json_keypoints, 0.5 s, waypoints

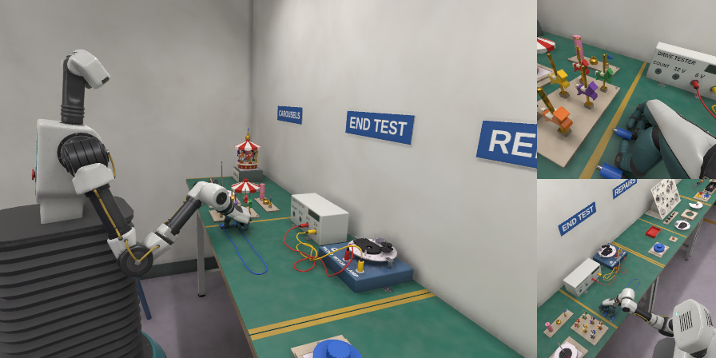R 526 -221 796, 10 42 -90, 97 -24 0, 12, tips 17 28 106, 18 66 108, 6 44 74, -10 40 66, -21 39 59. Base. Camera -52 -1199 1281, 58 78 -25, 81 -59 3
{"arm": {"points": [513.5, -271.7, 904.6, 510.2, -217.2, 796.5, 541.4, -224.9, 796.4], "thumb": [17.5, 27.6, 106.3], "index": [17.6, 65.6, 107.8], "middle": [6.5, 43.8, 74.1], "ring": [-9.6, 39.9, 66.0], "little": [-21.3, 38.8, 59.3]}, "base": [0.0, 0.0, 0.000]}

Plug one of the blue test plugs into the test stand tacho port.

{"arm": {"points": [513.7, -271.7, 903.0, 514.1, -218.3, 794.8, 537.8, -224.1, 794.8], "thumb": [17.7, 29.2, 106.2], "index": [19.0, 56.0, 107.7], "middle": [6.6, 43.8, 73.3], "ring": [-9.7, 39.8, 65.9], "little": [-20.8, 39.6, 58.8]}, "base": [0.1, -0.1, 0.000]}
